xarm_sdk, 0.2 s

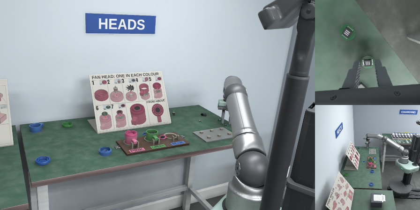R 409 -603 24, 0 0 -100, -87 -49 0, 28. Base. Camera -229 933 644, 56 -76 -32, -79 -61 6
arm.set_servo_cartesian([409.5, -602.8, 24.0, 179.9, 0.1, -60.6])
arm.set_gripper_position(215)
base.move(0.0, 0.0, 0.0)

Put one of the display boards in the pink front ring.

arm.set_servo_cartesian([409.5, -602.8, 16.0, 179.9, 0.1, -60.5])
base.move(-0.1, 0.1, 0.0)
